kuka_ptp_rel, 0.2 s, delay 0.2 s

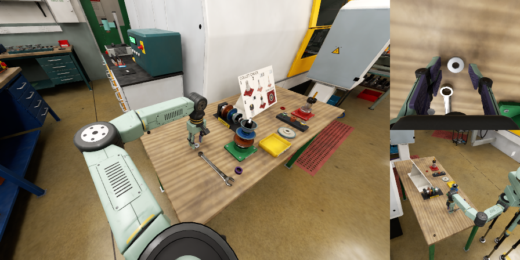R joints -43 99 91 102 81 87 90, 729 -75 35, 0 0 -100, 52 -86 0, 49. Torso joints 618. Base. Head -7 41. Camera 239 -10 555, 75 -9 -66, -12 -99 0

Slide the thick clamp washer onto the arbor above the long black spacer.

PTP_REL {A1 -0.16, A2 -0.15, A3 0.19, A4 0.25, A5 0.34, A6 -0.32, A7 -0.09}
GRIP(28.3)
